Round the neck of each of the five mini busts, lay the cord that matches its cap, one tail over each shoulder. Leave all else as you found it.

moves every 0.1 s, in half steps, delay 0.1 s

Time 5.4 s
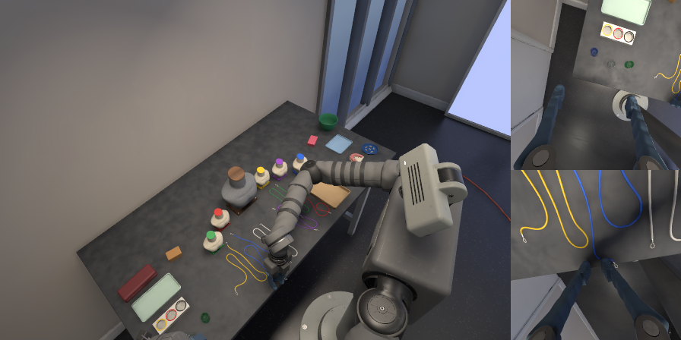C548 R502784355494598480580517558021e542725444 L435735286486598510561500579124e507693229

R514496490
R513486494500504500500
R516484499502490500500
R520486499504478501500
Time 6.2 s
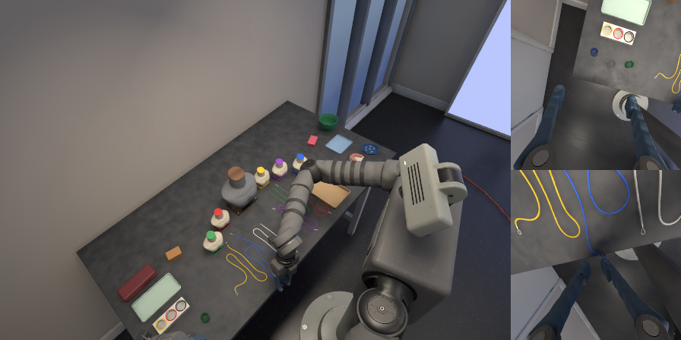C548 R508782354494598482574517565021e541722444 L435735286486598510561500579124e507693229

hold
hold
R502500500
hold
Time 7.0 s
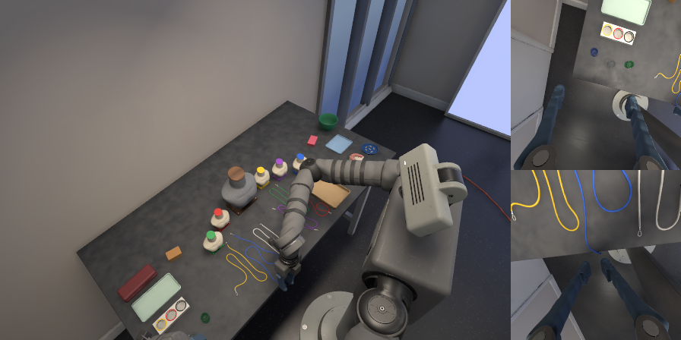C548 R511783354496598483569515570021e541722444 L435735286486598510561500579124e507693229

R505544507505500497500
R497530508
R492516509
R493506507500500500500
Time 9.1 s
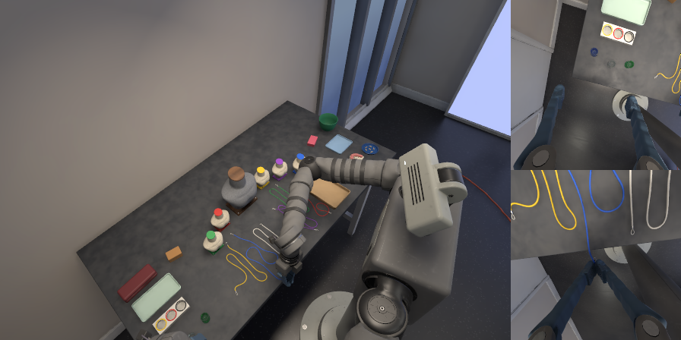C548 R512778355498599485570512571000e539718444 L435735286486598510561500579124e507693229

hold
hold
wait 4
R497470504
R492438509
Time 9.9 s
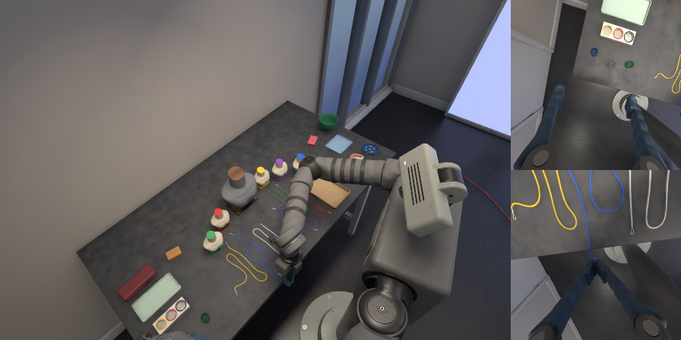C548 R512777355498599485570512571000e539717444 L435735286486598510561500579124e507693229

R486400514
R483378517e490422509
R481370517503494505500e489410504
R481372519509488510500e490400498
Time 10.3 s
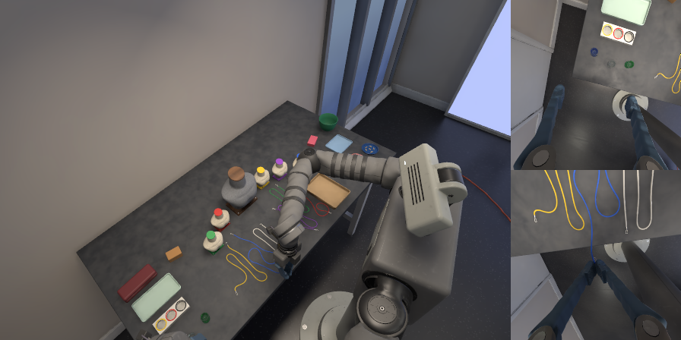C548 R509759358497599485569513571000e538705446 L435735286486598510561500579124e507693229

R481378519515478517500e493388493
R481384519520472524500
R481388517522466526500
R481392517524466528500
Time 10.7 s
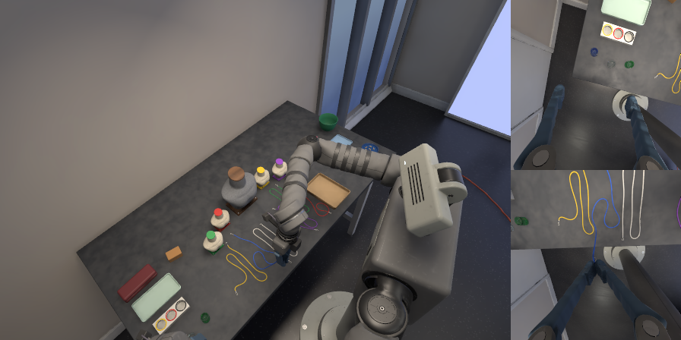C548 R506740361487599494557513581000e537687445 L435735286486598510561500579124e507693229

R481392519524464528500
R481392519524464528500e523394494
R481390519524464528500e529400495
R481388519524466528500
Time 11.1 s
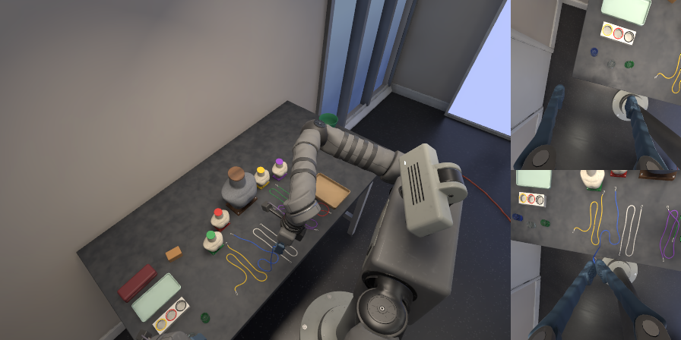C548 R503722364471596502537509592000e540668444 L435735286486598510561500579124e507693229

R481386519524466528500
R483384519521468530500
R483374519518476536500e552412507
R485364520516486539500e556414507
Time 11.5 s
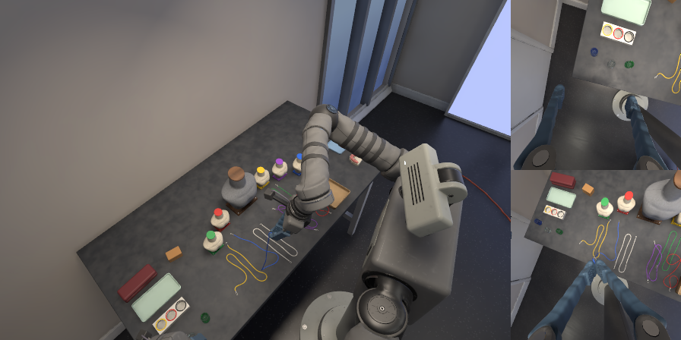C548 R500703367455589507519502598000e547653444 L435735286486598511561500579124e507693229

R486356522515496545500e560414504
R488350522512500547500e564416503
R488348522510502548500
R490346521508502548500
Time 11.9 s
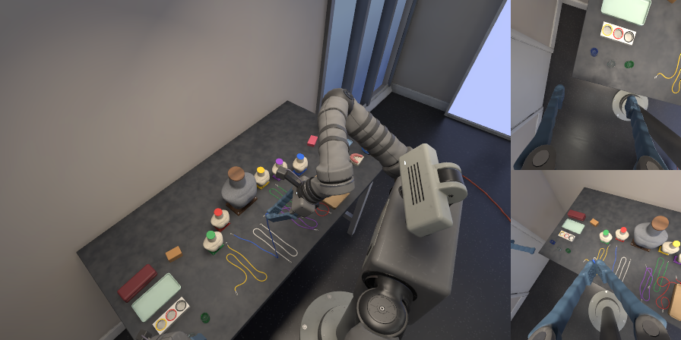C548 R497680371434574512517499599000e557639445 L435735286486598511561500579124e507693229

R492346521508502548500
R492346521508504548500e567440501
R492346521511504546500e563448500
R494346521509504546500
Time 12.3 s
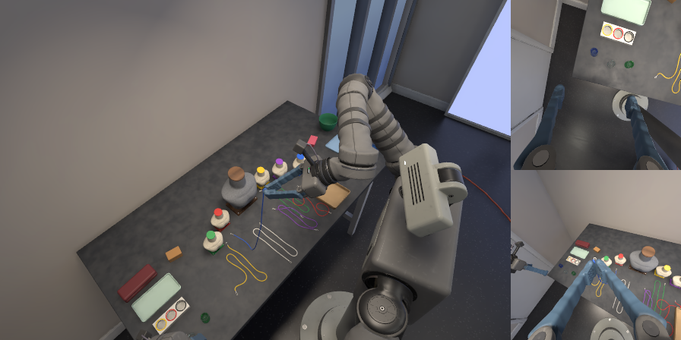C548 R496655374417554516519499598000e569629445 L435735286486598511561500579124e507693229

R500348526510502548500
R507354532510502550500
R518368539510502552500e565476525
R532382550508504550500e565482533
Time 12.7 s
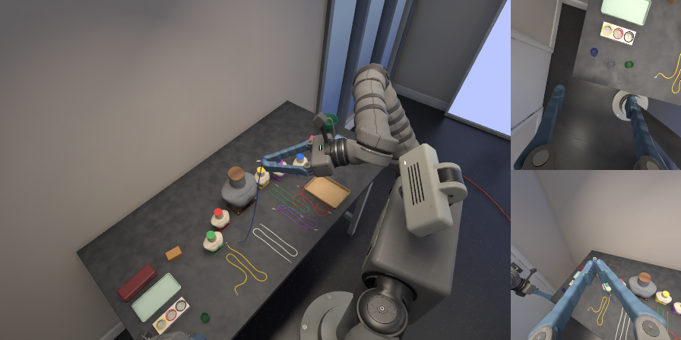C548 R497628380405525520520499598000e579623447 L435735286486598511561500579124e507693229

R552398563506510537500e575482535
R570412579504518523500e588478529
R588434590502524511500e599478529
R598456595502524502500e602486535
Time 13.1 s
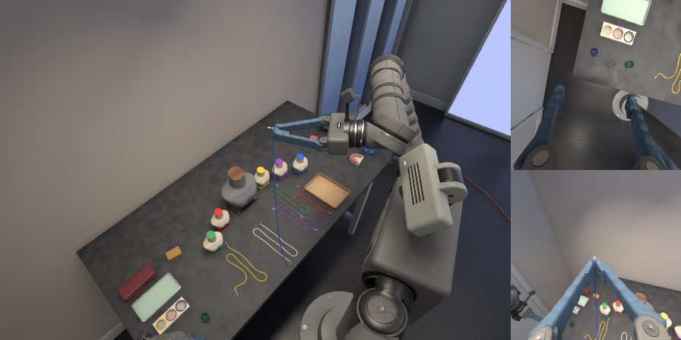C548 R507615391404512527527500596000e593620452 L435735286486598511561500579124e507693229

R591478586497512491500
R577490572491498480500
R560498555485486469500
R551500545484484465500
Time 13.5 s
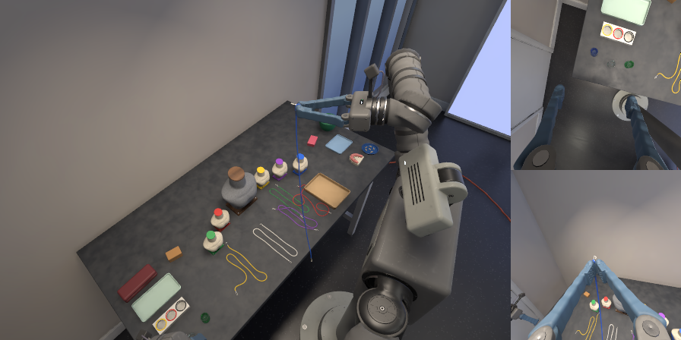C548 R520613403406520529530501596000e605622461 L435735286486598511561500579124e507693229

R560502553485498467500
R573502563490518474500
R582500570497534481500
R583498573502544488500
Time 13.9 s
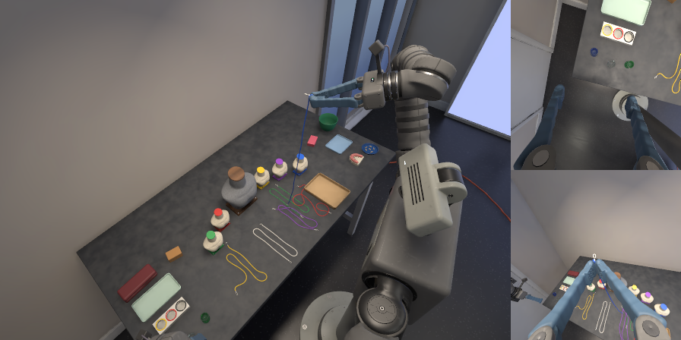C548 R531613413412536531534503594000e614623465 L435735286486598511561500579124e507693229

R581498572505550493500e582470461
R579498572509552495500
R583498573510552500500
R586498577514550502500e567488473
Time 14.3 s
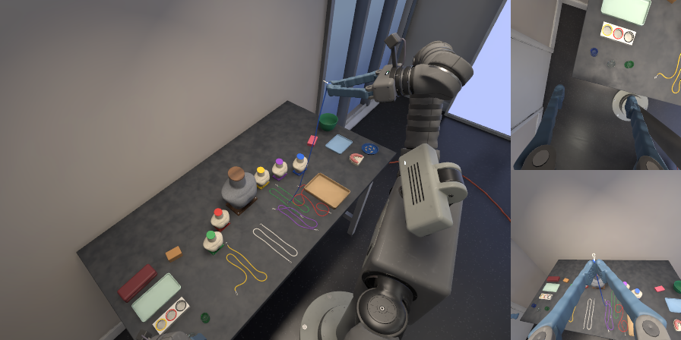C548 R544613424425537555558498581000e627619459 L435735286486598511561500579124e507693229

R588498580513548504500e544500491
R581500574512542504500e521508508
R556500552511522510500
R532500528512498516500
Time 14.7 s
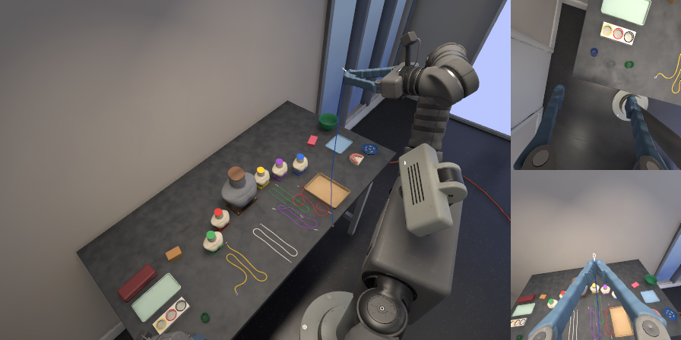C548 R557612436438531572575495566000e633620459 L435735286486598511561500579124e507693229

R514498514512480522500e508550562
R509498510512472524500e511560569
R514498512512472522500e522564564
R523498520511478520500e535564557
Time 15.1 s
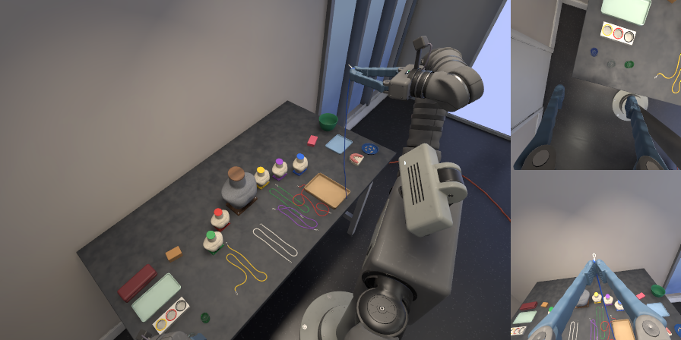C548 R560612438426517566566499575000e635629469 L435735286486598511561500579124e507693229

R539498535508490513500e558558540
R553498547503500507500e569550526
R562498553500508502500
R560500553500510500500
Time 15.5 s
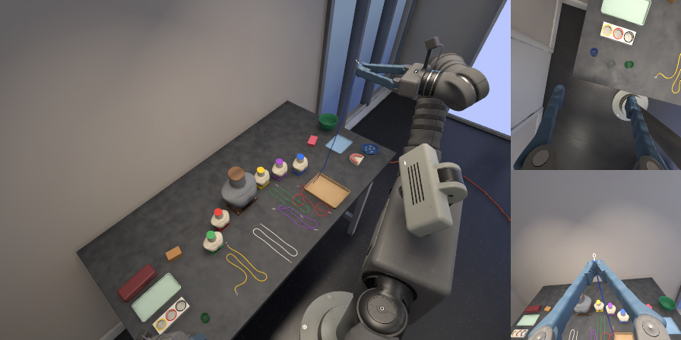C548 R567612445424510564564500577000e645637475 L435735286486598511561500579124e507693229

R553500547500510500500
R546500540500510500500
R539500535500508500500
R530500529500506500500
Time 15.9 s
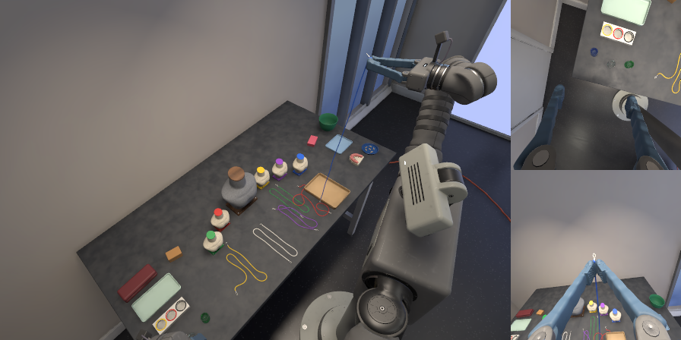C548 R575612452427510567568500574000e651643477 L435735286486598511561500579124e507693229

R519500519
R511500510500504500500
hold
hold
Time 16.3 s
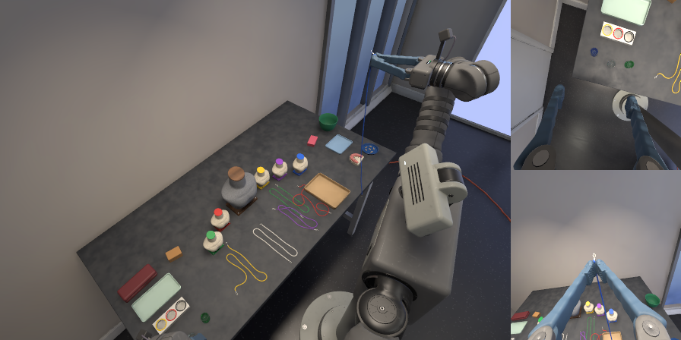C548 R578612455428510569569500572000e652645478 L435735286486598510561500579124e507693229

hold
hold
R498524500493500493500
R498550500486498486500
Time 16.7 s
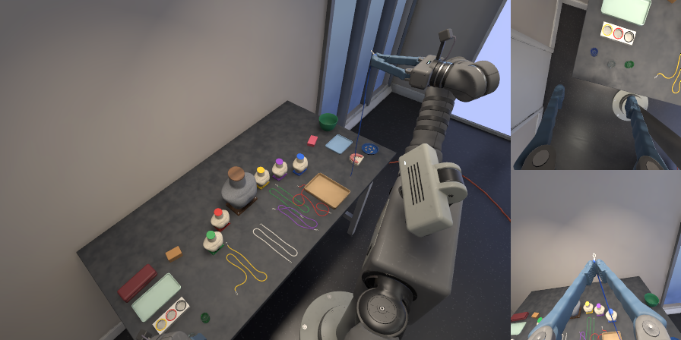C548 R577613454429513569569500572000e652644478 L435735286486598510561500579124e507693229

R498580500477498478500
R500598500472500471500
R504612501467500466500
R504618501466500462500
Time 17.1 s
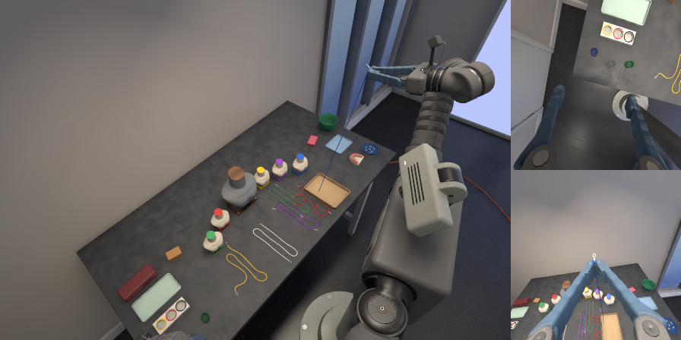C548 R577627455431530566569500572000e652646479 L435735286486598510561500579124e507693229

R504620501464500462500
R504622501464500462500e500522514
R504622499464500462500
R504622499464500462500
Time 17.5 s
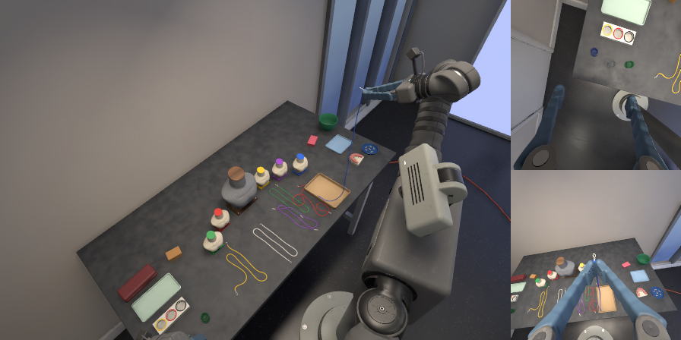C548 R578647455440556557569500572000e652650481 L435735286486598510561500579124e507693229

R502622498464500462500
R502624498464500462500
R502622498464500464500
R504622499464500464500
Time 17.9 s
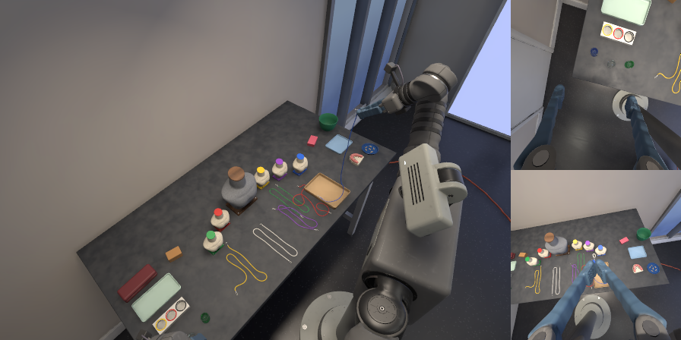C548 R578667455455577544569500572000e649657486 L435735286486598510561500579124e507693229

R504622499464500464500
R504622499464500464500
R504620499464500464500
R502620498465500464500
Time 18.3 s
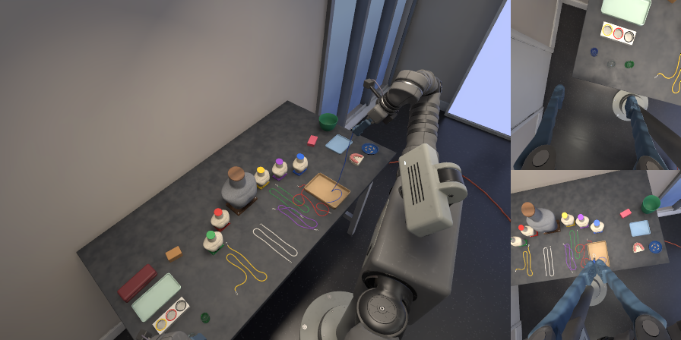C548 R579689454475594524569500572000e647666491 L435735286486598510561500579124e507693229

R502620500465500464500
R502620500465500464500
R502622502467500466500
R499626504470500471500
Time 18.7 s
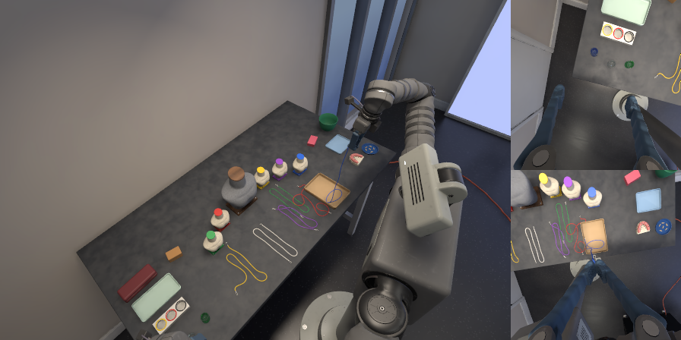C548 R579706455493599507569500572000e646676494 L435735286486598510561500579124e507693229

R495632507477500478500
R492640511485500483500
R489644514488500488500
R485642520491500490500
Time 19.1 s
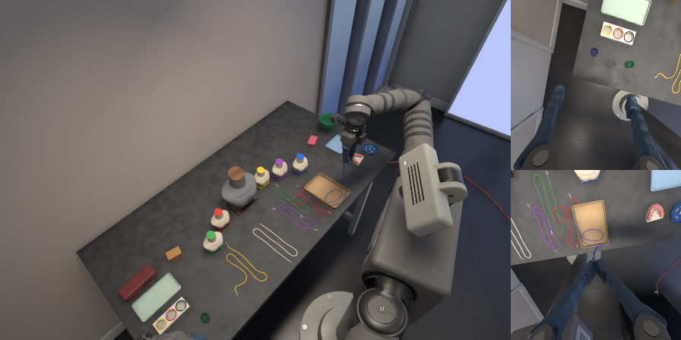C548 R578729456505600496569499572000e647684495 L435735286486598510561500579124e507693229

R470632532493500495500
R452618547498500500500
R433592564510500512500
R414564579524500524500
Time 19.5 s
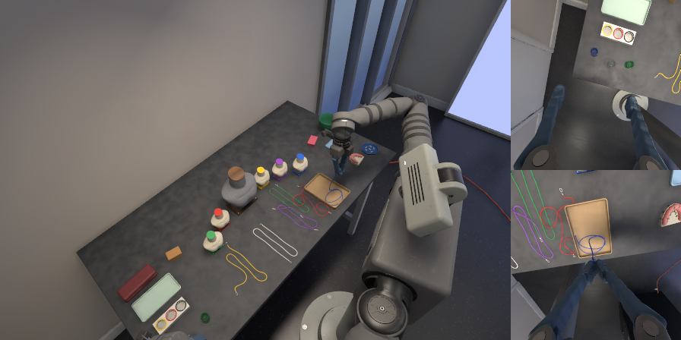C548 R570750464506600495570500572000e645689496 L435735286486598510561500579124e507693229

R400536591533500534500
R390516599536500538500e481496505
R383504604536500538500
R381498604536500538500
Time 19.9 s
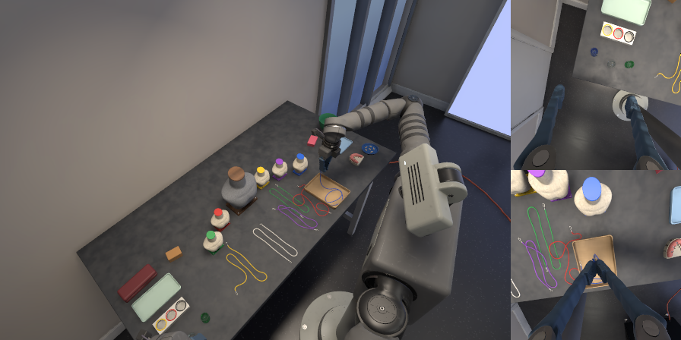C548 R553754480487598513570500572000e641689497 L435735286486598510561500579124e507693229

R384496602531498534500
R391496597524498526500
R400496591517500519500
R409500582
